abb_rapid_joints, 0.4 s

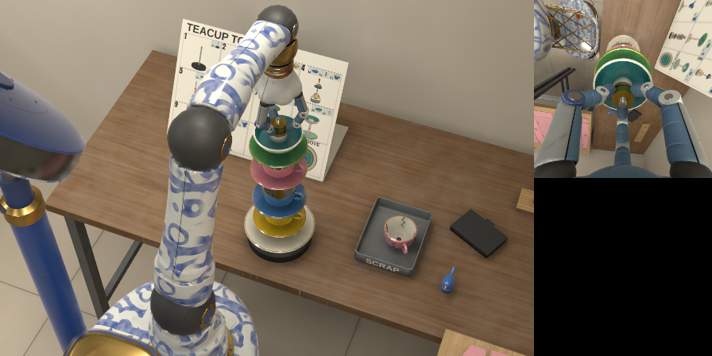R joints 11 12 9 92 -2 76 19, 485 -24 385, 0 0 -100, 94 -34 0, 26, tips 0 -21 146, 18 10 146, -19 10 146. Torso joints 537. Camera -632 -431 1686, 59 23 -78, 34 -94 -2
MoveAbsJ [11.1,11.9,9.4,92.2,-2.1,76.3,18.8], vmax, fine, tool0;
g_MoveTo 25.8;
Set_thumb [0.0,-20.9,146.2];
Set_index [18.2,9.8,146.1];
Set_middle [-18.8,9.8,145.9];
Set_torso [536.8];

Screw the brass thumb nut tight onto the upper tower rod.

MoveAbsJ [9.7,11.9,7.6,92.1,-1.6,76.3,69.5], vmax, fine, tool0;
g_MoveTo 10.9;
Set_thumb [0.0,-11.4,142.5];
Set_index [4.8,3.7,139.9];
Set_middle [-6.7,3.5,140.4];
